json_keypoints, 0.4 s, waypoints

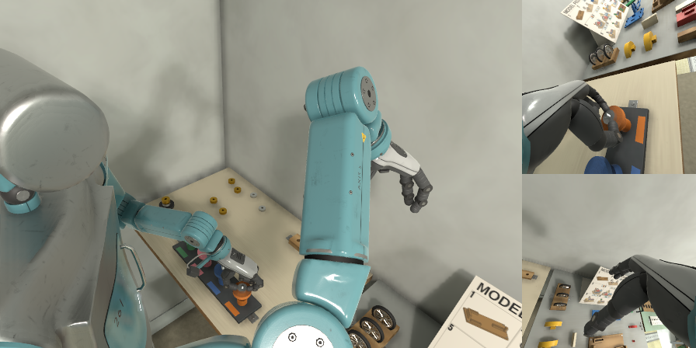R 552 -30 1295, 0 0 -100, 100 0 0, 96, tips 15 -12 123, 21 106 124, 4 106 125. L 367 170 861, 0 0 -100, -96 29 0, 11, tips 18 -28 107, 18 -64 108, 7 -45 63. Base. Camera 261 -415 1670, 19 79 -59, 98 -22 3
{"right": {"points": [552.5, -29.8, 1415.0, 494.3, -29.8, 1295.1, 610.3, -29.9, 1294.9], "thumb": [15.0, -12.0, 123.1], "index": [21.2, 105.6, 124.3], "middle": [4.0, 106.3, 125.3]}, "left": {"points": [366.8, 170.8, 980.5, 351.7, 175.0, 860.5, 381.8, 166.0, 860.5], "thumb": [17.6, -28.0, 107.1], "index": [17.5, -64.3, 108.4], "middle": [6.6, -44.5, 62.9]}, "base": [0.0, 0.0, 0.000]}

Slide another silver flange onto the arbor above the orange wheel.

{"right": {"points": [552.7, -29.7, 1415.0, 494.5, -29.7, 1295.1, 610.5, -29.8, 1294.9]}, "left": {"points": [373.2, 194.2, 1000.8, 352.7, 198.2, 880.9, 393.4, 189.7, 880.8], "thumb": [16.6, -21.1, 106.5], "index": [16.6, -72.2, 107.4], "middle": [6.6, -43.5, 68.4]}, "base": [0.1, 0.0, 0.000]}
